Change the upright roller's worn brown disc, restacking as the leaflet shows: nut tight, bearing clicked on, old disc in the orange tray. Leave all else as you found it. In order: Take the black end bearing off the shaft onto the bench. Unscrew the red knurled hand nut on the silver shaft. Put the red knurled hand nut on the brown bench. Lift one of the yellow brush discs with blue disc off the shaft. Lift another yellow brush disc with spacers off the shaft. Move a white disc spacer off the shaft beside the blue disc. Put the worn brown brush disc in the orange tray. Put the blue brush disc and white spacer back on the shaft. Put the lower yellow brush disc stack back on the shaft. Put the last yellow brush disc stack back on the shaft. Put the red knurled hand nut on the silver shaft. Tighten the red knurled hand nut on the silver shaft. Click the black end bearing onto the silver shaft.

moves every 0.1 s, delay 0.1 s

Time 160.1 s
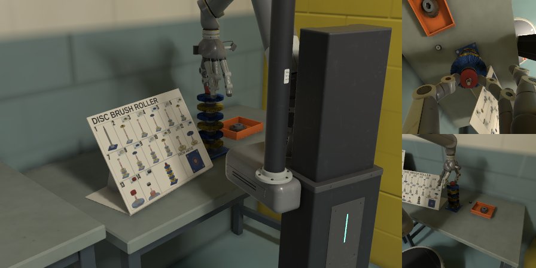C520 R508601655500600500539500408035t500469675i530594676m500528678r470599675e540502567

R501500501500473500500t500497500m500503499
R501500501500461500500t500497499i500504498m500504499r500503498
R500500500500453500500t500497500m500504499
R500500500500450500500t500499500i500512494m500503500r500510494
R500500500500450500500i500514492r500516490
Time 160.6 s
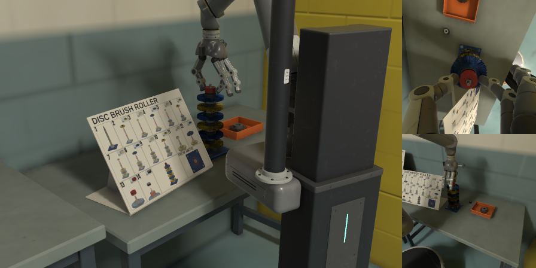C520 R508601655500600500591499460044t500465675i530599673m500533677r470603673e542502568

R500500500500450501500t500499501i500519489r500516489
R500500500500450501500r500514490
R501500500500451500500i500510493r500509492
R500500501500451500500i500508494r500506495
R500500501500452500500r500504497
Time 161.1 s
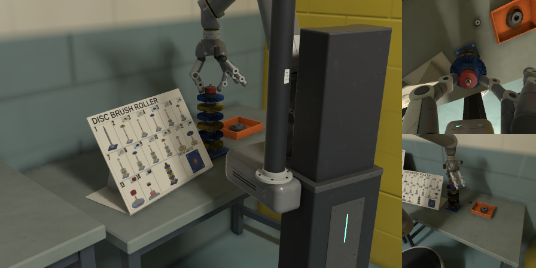C520 R508601656500600500586500552046t500464676i530620661m500533678r470622659e545502569

R500499500500453500500
R500499500500452500500
R499500500500452500500i500501499
R499500500500453500500
R500500500500453500500r500502498
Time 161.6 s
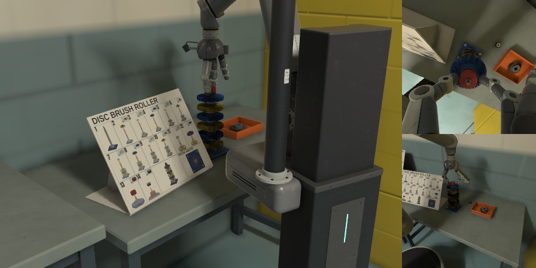C520 R508601656500600500511500599046t500464676i530624657m500533678r470623659e546501570

R500500500500452500500
R500500500500452500500
R500500500500452500500
R500500500500452500500
R500500500500453500500
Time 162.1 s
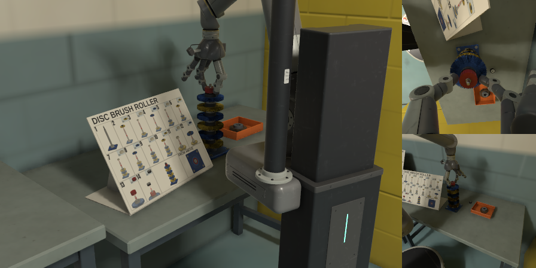C520 R508601656500600500427500568046t500464676i530625657m500533678r470623659e548501571

R500500500500455500500
R500500500500458500500
R500500500500469499500
R500500499500486499500
hold
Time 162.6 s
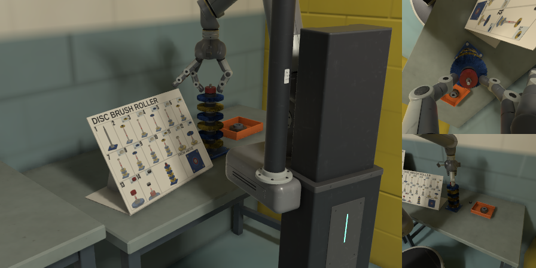C520 R508601655500600500401500511046t500464676i530625657m500533678r470623659e549501571

hold
hold
Rt500505500m500496501r500502498
hold
Rt500506500m500496500
Rt500505500m500494500
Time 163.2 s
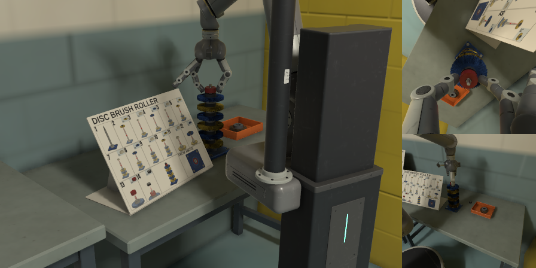C520 R508601655500600500401500512037t500469676i530625657m500529678r470622660e549501571

Rt500500499m500494500
Rt500506498i500499501m500492498
Rt500518494i500495504m500475490r500499500
Rt500529489i500493506m500460481r500496503
R500499501500507500500t500532487i500493506m500456477r500493506e496500499
R500499501500520500500t500532487i500492506m500455477r500494505
R500499501500533500500i500492506r500495503
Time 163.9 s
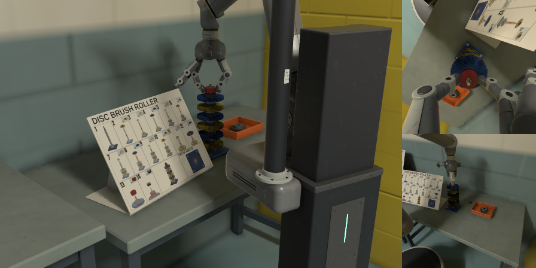C520 R508602655500600500402500520032t500471675i530618663m500526678r470614666e548501571

R500499501500542500500i500492506r500496503
R500499501500547500500i500492505r500498501
R500499501500548500500i500492505r500501499
R500499501500548500500i500493504
R500499501501548500500i500493504r500497502
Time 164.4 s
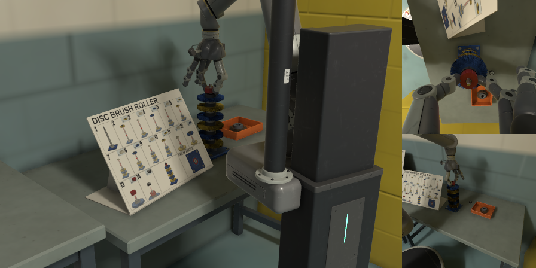C520 R508602655500600499449501586032t500471675i530606671m500526678r470608670e547501571

R500499501501548500500i500494503r500495503
R500499501500548500500
R501499501500549500500i500496502r500498501
R501499501500548500500i500496501r500498501
R501499501501548500500
